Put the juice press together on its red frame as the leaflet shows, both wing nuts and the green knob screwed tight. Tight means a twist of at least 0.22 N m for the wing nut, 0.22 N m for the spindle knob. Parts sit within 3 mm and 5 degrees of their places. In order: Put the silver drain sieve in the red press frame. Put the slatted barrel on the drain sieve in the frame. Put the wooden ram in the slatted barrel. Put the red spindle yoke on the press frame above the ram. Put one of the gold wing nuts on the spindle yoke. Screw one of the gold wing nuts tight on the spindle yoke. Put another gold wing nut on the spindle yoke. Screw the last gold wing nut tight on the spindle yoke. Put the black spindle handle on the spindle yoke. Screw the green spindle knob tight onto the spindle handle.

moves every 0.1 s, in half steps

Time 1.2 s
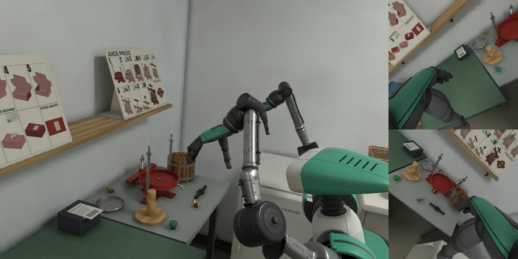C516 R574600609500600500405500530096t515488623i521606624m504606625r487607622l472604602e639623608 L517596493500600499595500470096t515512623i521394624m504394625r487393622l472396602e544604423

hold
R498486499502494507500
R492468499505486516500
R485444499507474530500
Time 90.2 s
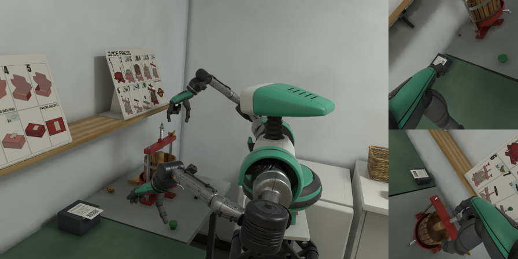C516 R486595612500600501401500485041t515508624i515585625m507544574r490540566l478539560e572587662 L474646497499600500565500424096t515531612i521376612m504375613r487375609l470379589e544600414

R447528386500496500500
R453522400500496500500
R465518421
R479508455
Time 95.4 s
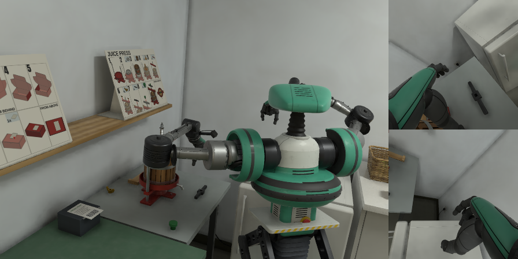C516 R602600663501600500439500580041t515508624i515585625m507544574r490540566l478539560e693581621 L516646621500600500463500407096t515531612i521376612m504375613r487375609l470379589e474600521

hold
hold
Lt500499500i499501501m500503501
Lt500495504i498506505m500525505r500514505l501503503
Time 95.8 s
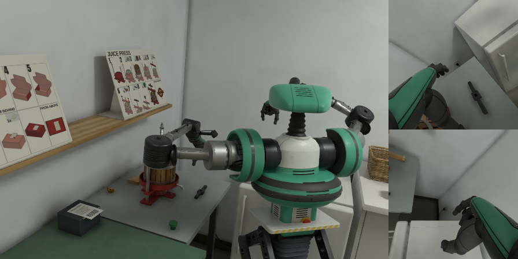C516 R602600662501600500439500580041t515508624i515585625m507544574r490540566l478539560e693581621 L516646621500600500463500407096t515531612i521376612m504376614r487375609l470379589e474600521

Lt502489508i496513509m501562493r500551504l502527516
Lt500484510i495516510m502573470r502579477l506565509
Lt500486507i496513507m502553462r502566457l508576478
Lr503535455l506554459
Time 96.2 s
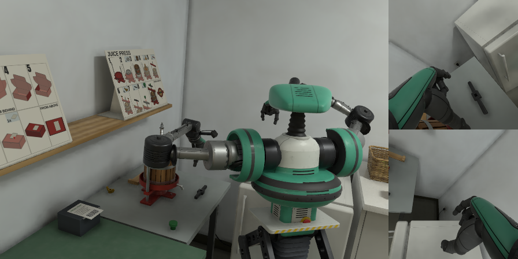C516 R602600662501600500439500580041t515508624i515585625m507544574r490540566l478539560e693581621 L516646621500600500463500407078t515515622i515392623m505453585r489456582l477454588e474600521

Lt500496502m501505488
Lm500502493l501502483
Lm500502495r500500498
Lr500500498l500499497
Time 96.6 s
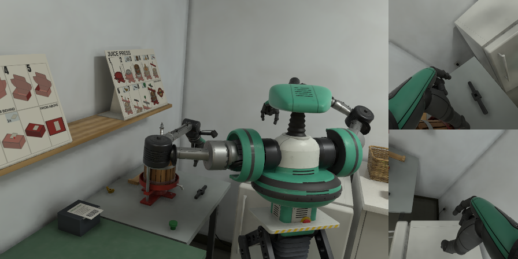C516 R602600662501600500439500580041t515508624i515585625m507544574r490540566l478539560e693581621 L516646621500600500463500407073t516513623i515394623m506456575r490460567l479461561e474600521

Ll500500498
hold
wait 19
L484504478t500492502i500512502
L465508453500498500500t500487502i500517502
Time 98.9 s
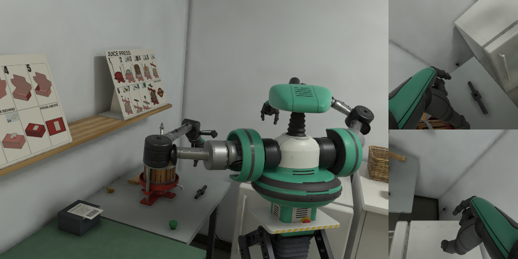C516 R602600663501600500439500580041t515508624i515585625m507544574r490540566l478539560e693581621 L515646620500600500462500407070t516511623i515396624m506457575r490460566l478462560e475598519

L448510420t500486501i500517501
L443510399500498500500t500490500i500512500
L438510387i500505500
L437512385i500506500
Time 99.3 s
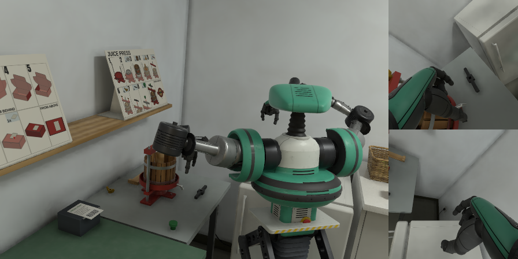C516 R602600662501600500439500580041t515508624i515585625m507544574r490540566l478539560e693581621 L504648601500600501464501407045t516496626i515415625m506457575r490460566l478462560e488580498

L432516387498498499500t499499498
L425522394t500493499
L413526406497496501500t500495500i500505500m500500499l500499499
L402532420498496499500t501480499i502520497m500500497r500499498l501499498
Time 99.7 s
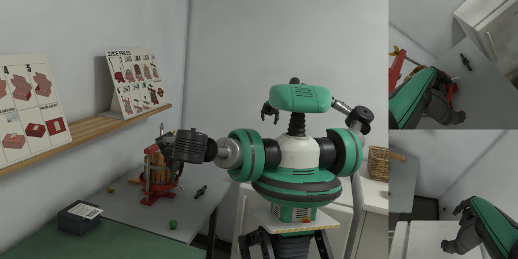C516 R602600662500600500439500580041t515508624i515585625m507544574r490540566l478539560e693581621 L489652580500600501466501406038t515491624i515419625m506457575r490460566l478461560e502581482

L392538437498494499500t500498500i500499500m501500500r500499500l501500500
L384544456498494499500t499499500m500500501r500500501
L379548477497492501500l500500501
L378550494497490501500
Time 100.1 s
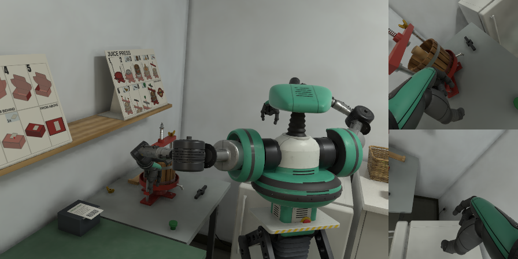C516 R602600662501600500439500580041t515508624i515585625m507544574r490540566l478539560e693581621 L466661570501600501471501404034t515487624i515419625m506457574r490460566l479461560e499587482

L379550509497488501500
L383550523499486502500
L393548543499484502500
L405542564499480502500
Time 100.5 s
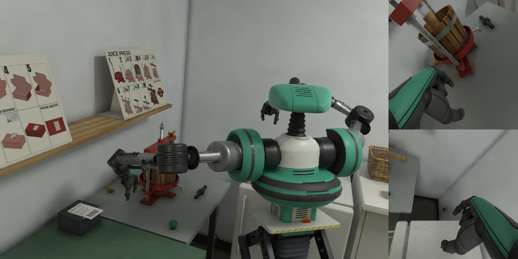C516 R602600662501600500439500580041t515508624i515585625m507544574r490540566l478539560e693581621 L442671574501600500480501402035t515487624i515418625m506457575r490460566l479461560e487595493

L416528588499476502500
L425514602499472502500
L432496610499470502500
L436484612499470502500
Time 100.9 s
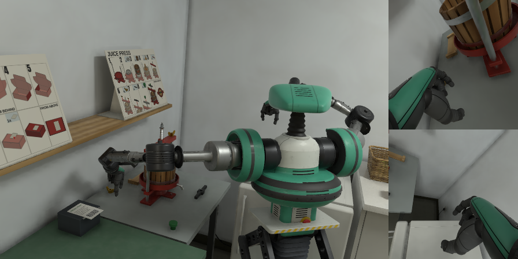C516 R602600662501600500439500580041t515508624i515585625m507544574r490540566l478539560e693581621 L426674592501600500498500400035t515487624i515418625m506457575r490460566l479461560e477601511

L441478611502468501500
L446480607502470501500
L457494587499476502500
L470514566499482502500
